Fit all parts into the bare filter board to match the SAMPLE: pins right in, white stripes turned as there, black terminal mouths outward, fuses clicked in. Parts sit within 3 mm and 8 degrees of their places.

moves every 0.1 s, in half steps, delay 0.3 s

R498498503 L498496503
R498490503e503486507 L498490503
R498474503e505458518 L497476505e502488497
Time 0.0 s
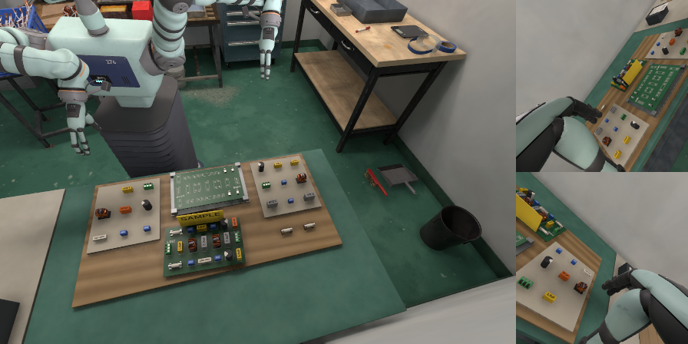C553 R380634377500600500501500400081t513490603i518589604m503590605e308571392 L510603433500600500499500600081t513510603i518411604m503411605e453548419

R497458505498500499500e506434528 L497460508498500499500e502476497
R497448505e506428530 L498450506e501468498
R498448503e507434526 L497448505e498468499
R497452501e506442523 L497450501e497468498
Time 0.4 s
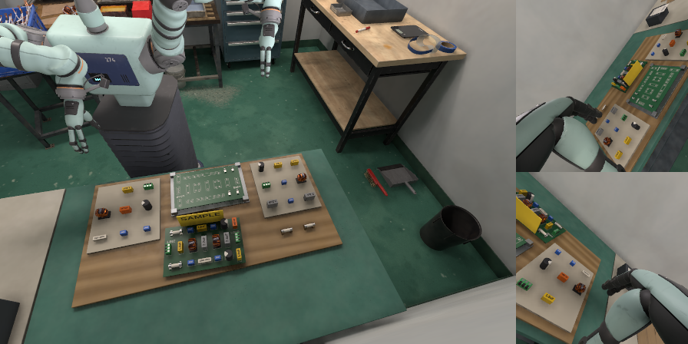C553 R380630377500600500501500400081t513490603i518589604m503590605e308567394 L510599433500600500499500600081t513510603i518411604m503411605e453546419

R497460501e506450516 L498460499e501472496
R498464499e507452514 L497462498e501472496
R498470499e508454513 L497468498e502474494
Re509468508 L498482499e504486491
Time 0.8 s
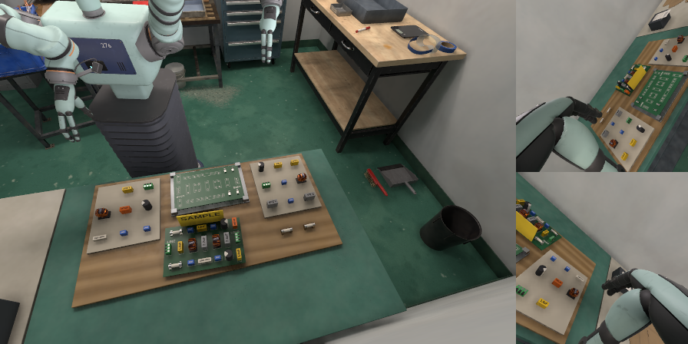C553 R380619377500600499501499400081t513490603i518589604m503590605e309551401 L510588434500600500499500600081t513510603i518411604m503411605e452538420

R496496502500500500500
hold
hold
R499496502500500500500
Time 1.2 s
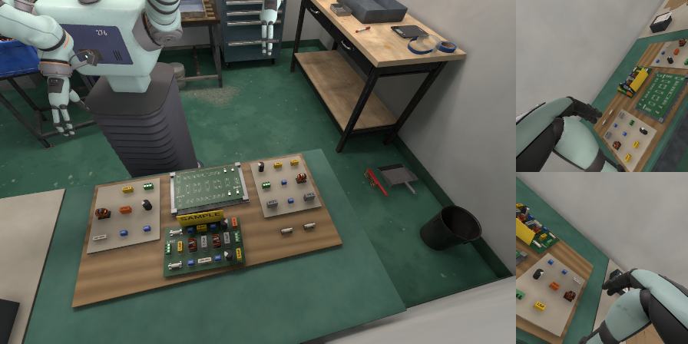C553 R380615377500600500501500400081t513490603i518589604m503590605e311542404 L510583433500600500499500600081t513510603i518411604m503411605e453533418

R498496503
B501504502
B503513506
B507524511
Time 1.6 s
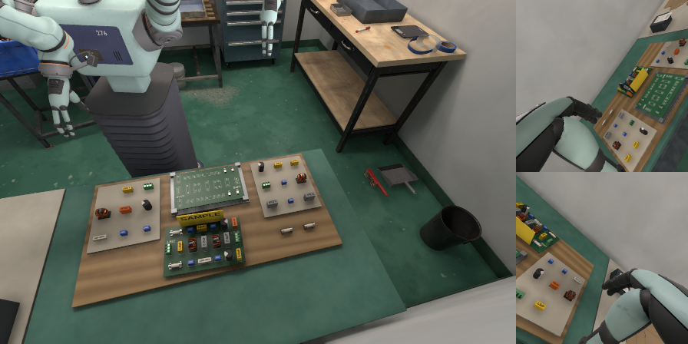C553 R380615376500600500501500400081t513490603i518589604m503590605e311542404 L510584432500600500499500600081t513510603i518411604m503411605e453533418

B510534515
B511544520
B513552523
B515557526
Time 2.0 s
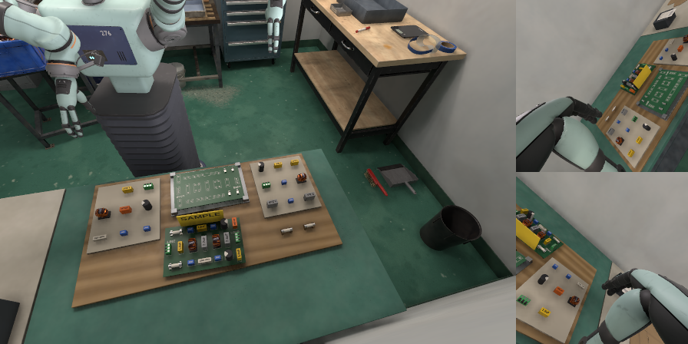C553 R388615375501600500503500400081t513490603i518589604m503590605e318542401 L516582435501600499497501600081t513510603i518411604m503411605e460533418

B516560527
L496496505500500500500 B515561528
B515561527
B515557525
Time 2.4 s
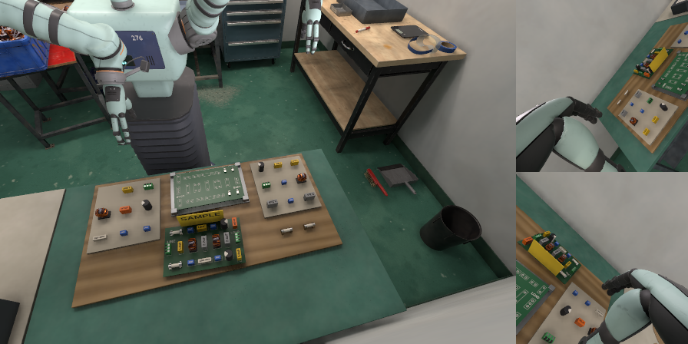C553 R422615371500600500510500401081t513490603i518589604m503590605e346542392 L545584440500600500489500599081t513510603i518411604m503411605e486533420

B513551523
B511543520
B509534516
B506523510
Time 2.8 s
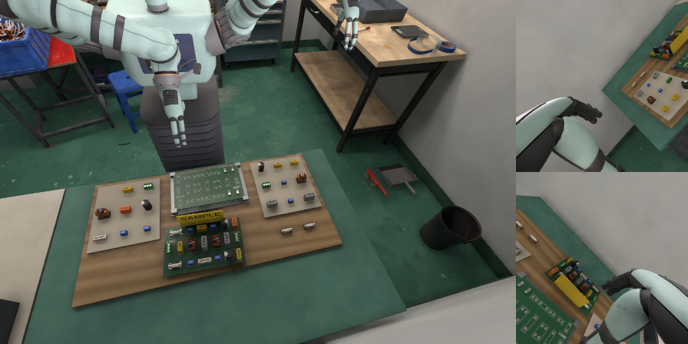C553 R457615370500600500518500402081t513490603i518589604m503590605e379542385 L575584448500600500481500598081t513510603i518411604m503411605e517533423

B503512505
hold
hold
hold
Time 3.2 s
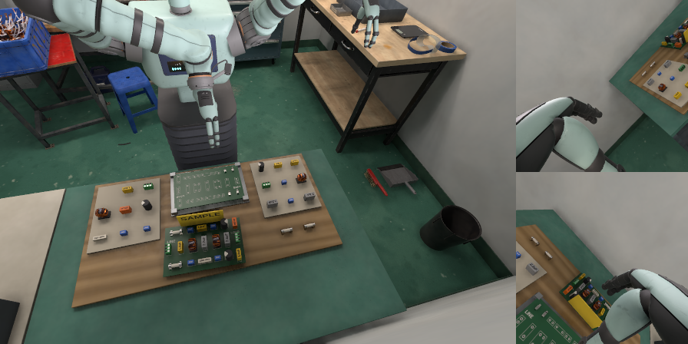C553 R475615370499600500523500403081t513490603i518589604m503590605e398542381 L589584454500600500477500597081t513510603i518411604m503411605e534533427

hold
hold
hold
L497496503
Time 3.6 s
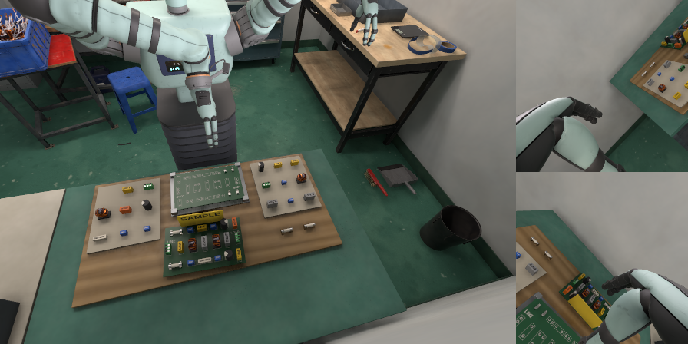C553 R473615370500600500523500403081t513490603i518589604m503590605e400542381 L587583454500600500477500597081t513510603i518411604m503411605e535533427

hold
R493496501
hold
E490503
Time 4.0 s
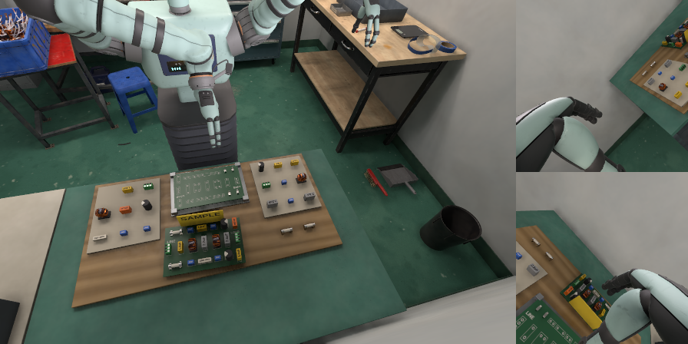C553 R475615370500600500523500403081t513490603i518589604m503590605e401542381 L589584454500600500477500597081t513510603i518411604m503411605e536533427

E465510
E432519
E406526
E396529
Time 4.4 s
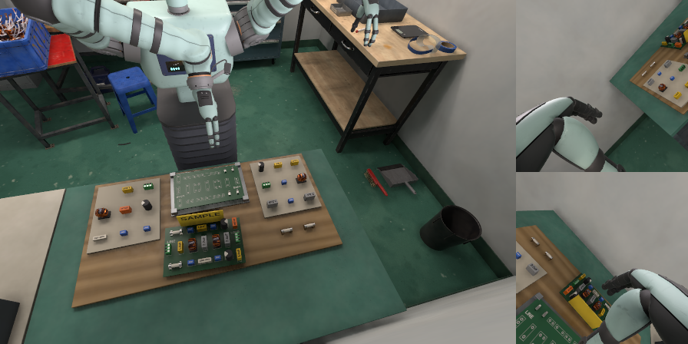C553 R474615370500600500523500403081t513490603i518589604m503590605e400542381 L588584454500600500477500597081t513510603i518411604m503411605e536533427

E407526
E435518
hold
hold
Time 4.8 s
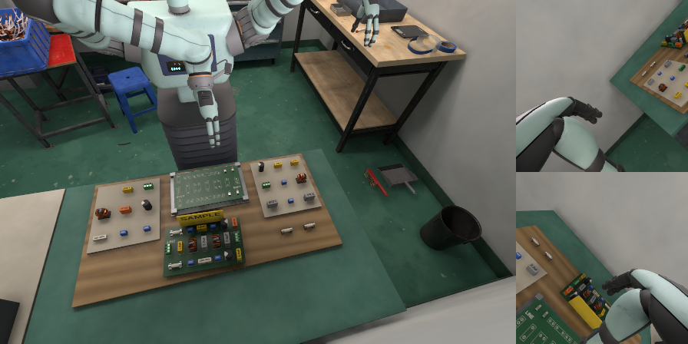C553 R474615370500600500523500403081t513490603i518589604m503590605e400542381 L588584454500600500477500597081t513510603i518411604m503411605e536533427

hold
hold
hold
hold
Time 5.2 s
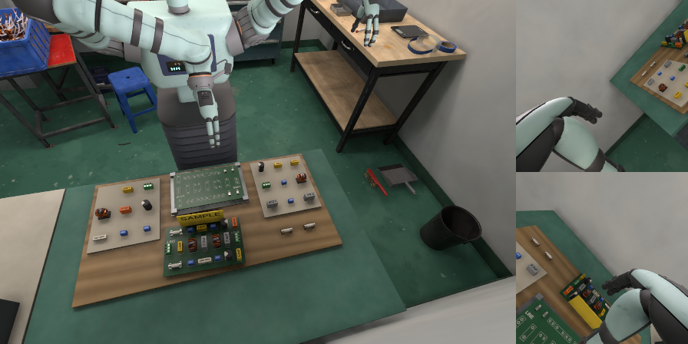C553 R474615370500600500523500403081t513490603i518589604m503590605e400542381 L588584454500600500477500597081t513510603i518411604m503411605e536533427

hold
hold
Li501500500
Lm501500500
Li502500500m502500500
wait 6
Ri501500500
Rm501500500
Ri502500500m502500500
hold
hold
hold
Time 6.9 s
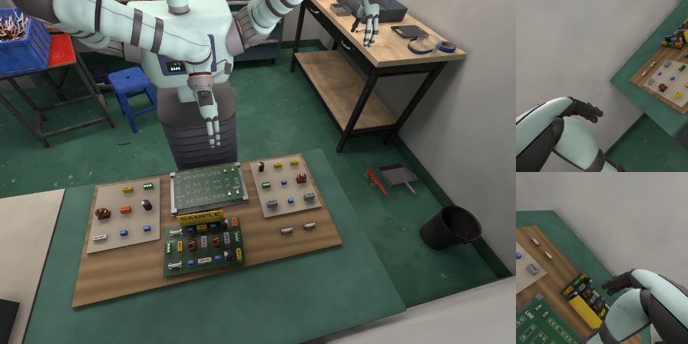C553 R474615370500600500523500403081t513490603i519589604m504590605e400542381 L588584454500600500477500597081t513510603i520411604m505411605e536533427

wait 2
R497498503502502499500
R497504512507506496500
R499512522517510490500
R500518535531518482500e488522483
R499522547542528477500e482528479
R501522560553538473500e477538474
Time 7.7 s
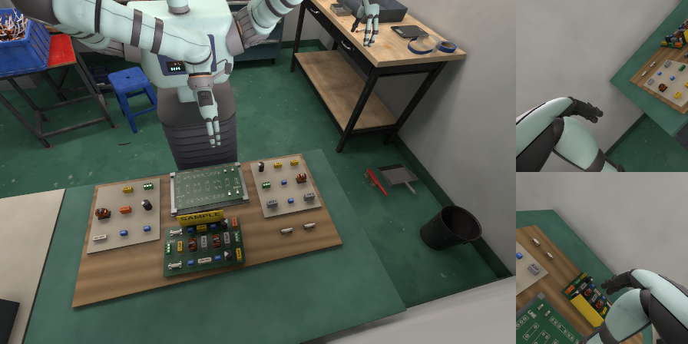C553 R474616371501600503521502402081t513490603i520589604m505590605e400543381 L588584454500600500477500597081t513510603i520411604m505411605e536533427

R504518571566546472500e472548469
R508508582581554471500e467560466
R512492591595564471500e461576464
R519468595609568472500e454584467
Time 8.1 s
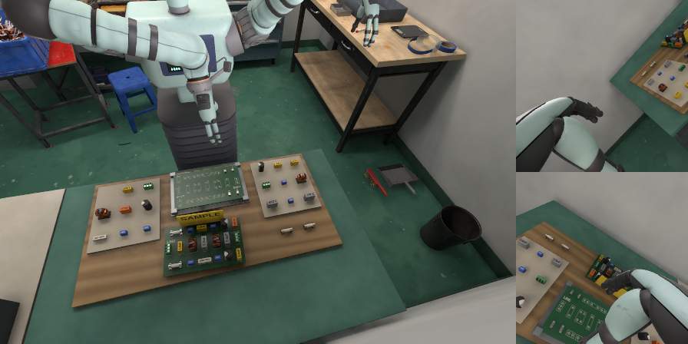C553 R476621382521593530503531405081t513490603i520589604m505590605e396549376 L588584454500600500477500597081t513510603i520411604m505411605e536533427

R525438586621568473500e449592472
R530406566630566471500e448598478
R532378532635562466500e448602486
R527362488638562464500e450610493
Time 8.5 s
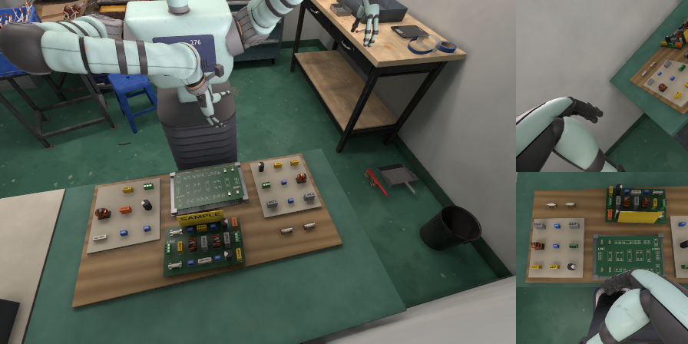C553 R481618403561549562480586453081t513490603i520589604m505590605e388563369 L588584454500600500477500597081t513510603i520411604m505411605e536533427

R513362435640564465500e451612501
R493382388641566467500e449612509
R470420347640568471500
R444466325639568475500e450610529
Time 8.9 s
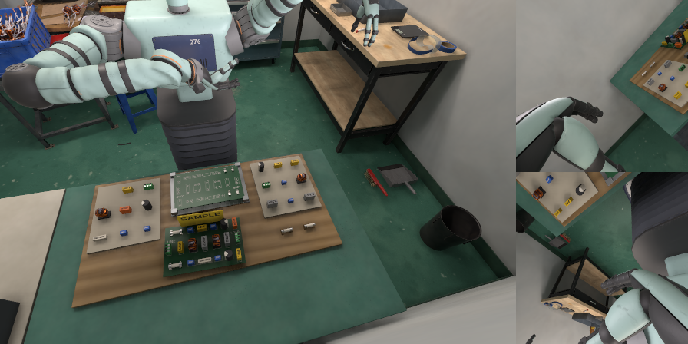C553 R489590409591475533503584554081t513490603i520589604m505590605e377583366 L588584454500600500477500597081t513510603i520411604m505411605e536533427

R423516320638566481500e450606538
R403564332634564488500e451598544
R389604359629562493500e453590551
R381632392622560497500e454580555
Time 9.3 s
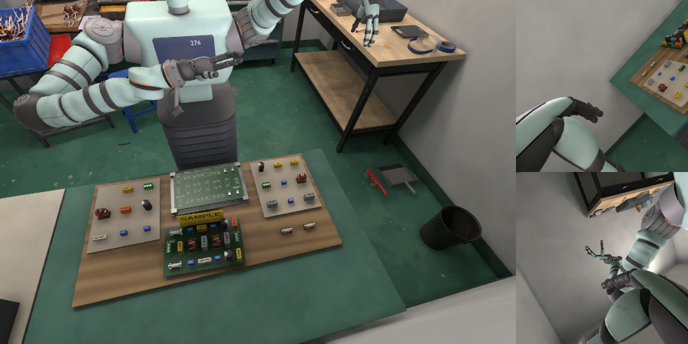C553 R484572375579467448553494585081t513490603i520589604m505590605e366604369 L588584454500600500477500597081t513510603i520411604m505411605e536533427

R378646433613556501500e458568556
R380648470603550507500e460560556
R385638500592544511500e465550555
R392622522581538513500e467538554
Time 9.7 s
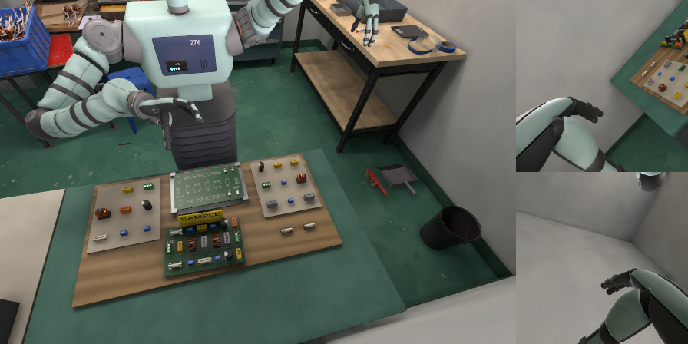C553 R459596342545537419576436514081t513490603i520589604m505590605e354622380 L588583454500600500477500597081t513510603i520411604m505411605e536533427

R399604536573534515500e470530549
R412586545562528516500e476524544
R424568546550522516500e479518538
R437552543540516513500e481512530
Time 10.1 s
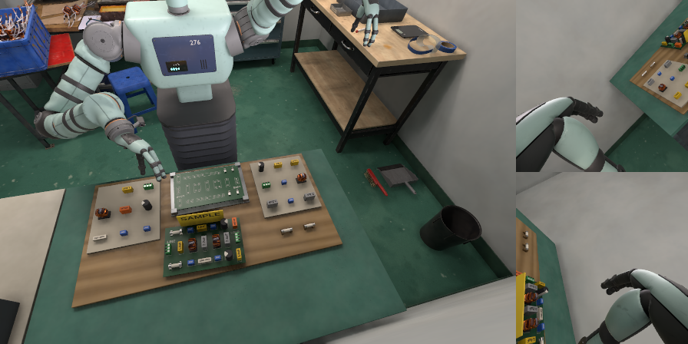C553 R434628341519587454573456447081t513490603i520589604m505590605e345633393 L588583454500600500477500597081t513510603i520411604m505411605e536533427

R450538538530512511500e484508523
R465524529522508509500e490504516
R478512517513504507500e496500507
R490504508505502505500e500500502
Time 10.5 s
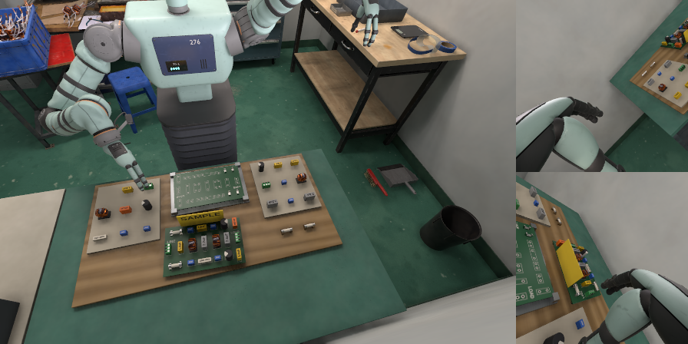C553 R416645352505599489564488424081t513490603i520589604m505590605e340638402 L588584454500600500477500597081t513510603i520411604m505411605e536533427

hold
hold
hold
hold
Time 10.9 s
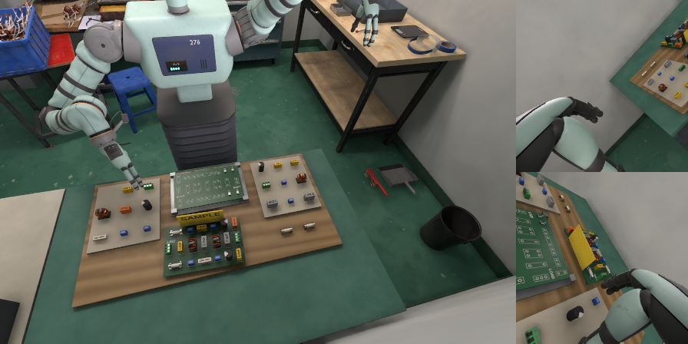C553 R411649356500600500561500421081t513490603i520589604m505590605e338639405 L588583454500600500477500597081t513510603i520411604m505411605e536533427

hold
R499496504
hold
R499496504
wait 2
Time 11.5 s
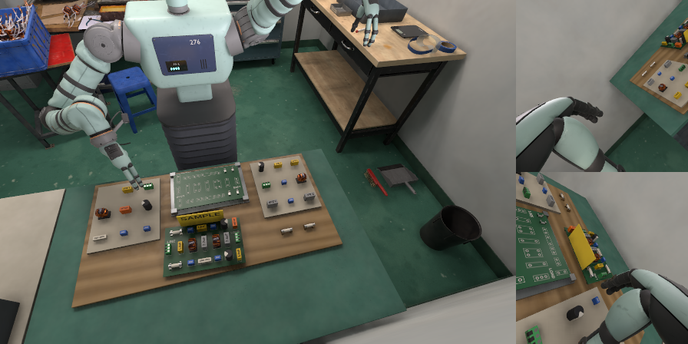C553 R411649356500600500561500421081t513490603i520589604m505590605e338639405 L588583454500600500477500597081t513510603i520411604m505411605e536533427

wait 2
L499500506504498501500
L500502508508494502500
L499502512512490503500
L500504516516486504500e502516484
L501506521519482505500e503520480
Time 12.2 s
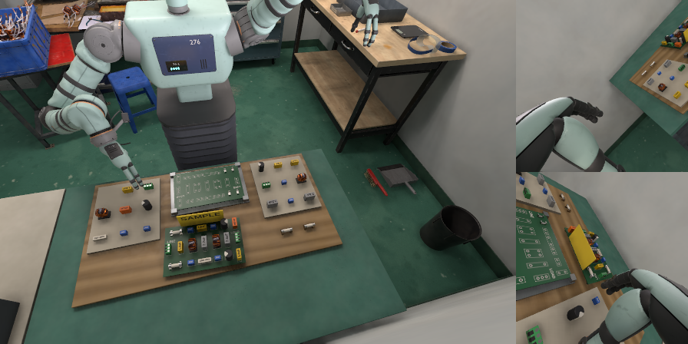C553 R411649356500600500561500421081t513490603i520589604m505590605e338638405 L588584454500600501477499597081t513510603i520411604m505411605e536534427

L500506525526478504500e504532472
L500506529530474505500e506540466
L501506531534470504500e509548463
L503504533537466500500e509556461
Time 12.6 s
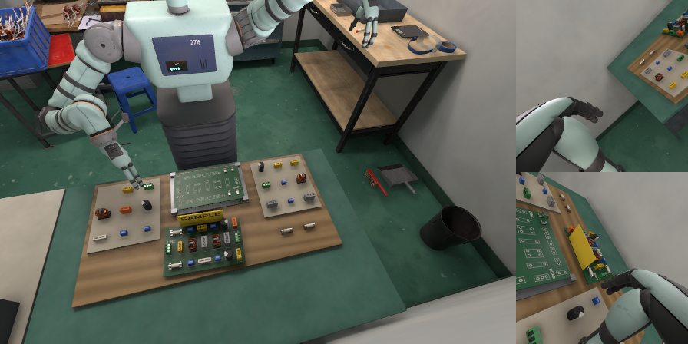C553 R411649356500600500561500421081t513490603i520589604m505590605e338638405 L588585458496599513467487593081t513510603i520411604m505411605e537538423

L502502537539462499500e509564461
L501498539544458496500e507572461
L501494539549456491500e509582463
L501488539553456485500e510594465
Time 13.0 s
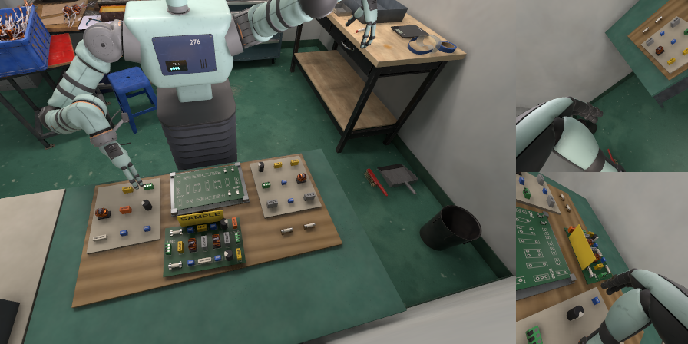C553 R411649356500600500561500421081t513490603i520589604m505590605e338638405 L588587465488593536447464577081t513510603i520411604m505411605e538548415

L504482538554454480500e511604472
L505476532556454472500e511610480
L506472528559456466500e509620488
L508468520563460459500e507628497
